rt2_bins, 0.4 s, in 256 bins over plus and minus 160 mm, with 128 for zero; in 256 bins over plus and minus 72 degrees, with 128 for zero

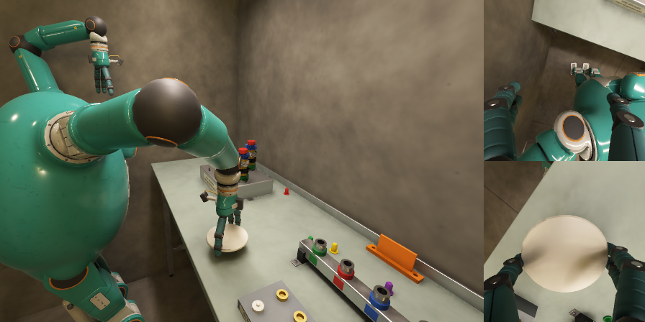R 292 -415 50, 1 0 -100, 87 50 0, 116, tips 0 -67 146, 12 66 147, -12 66 147. L 189 265 427, 0 0 -100, 0 -100 0, 126, tips 0 75 145, 12 -74 147, -12 -74 147. Base. Camera -78 -863 489, 65 69 -33, 74 -67 3

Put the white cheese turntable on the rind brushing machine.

0 141 178 180 128 128 128 52 128 128 128 128 128 128 128 128 128 128 128 128 128 128 128 0 128 128 128 128 128 128 128 128 128 128 128 128
